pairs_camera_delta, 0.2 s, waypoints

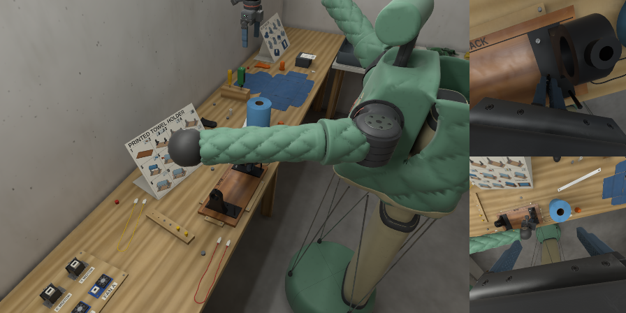R 67 -488 1262, 1 75 67, 43 -60 67, 110. L 75 57 1498, -10 64 76, 82 -38 43, 8. Base. Camera 1098, -1 -75 -67

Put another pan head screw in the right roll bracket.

R: position x=+0 y=+0 z=+0 rotation rx=+0.1 ry=+0.0 rz=+0.1 | L: position x=-4 y=-3 z=+7 grip=-1 | base forward=+0 left=+0 turn_left=+0.0
